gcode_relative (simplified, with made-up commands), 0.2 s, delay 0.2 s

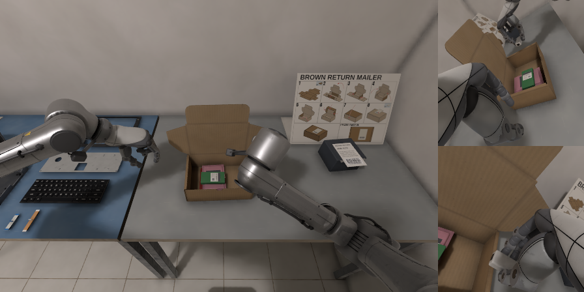R 551 -120 130, 4 -1 -100, 98 -22 4, 19, tips 14 26 135, 26 61 135, 7 62 135, -11 47 60. L 519 223 173, 3 -8 -100, -37 93 -8, 19, tips 14 -26 134, 17 -76 136, 7 -47 80, -11 -44 71. Base. Head 0 47. Camera 135 1 658, 68 0 -73, 0 -100 0

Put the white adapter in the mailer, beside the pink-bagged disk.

T1 G91 G1 X1.9 Y13.3 Z-26.4 A-0.1 B0.1 C1.1 S4.6
T2 G91 G1 X0.0 Y0.0 Z0.0 A0.0 B0.0 C0.0 S19.7
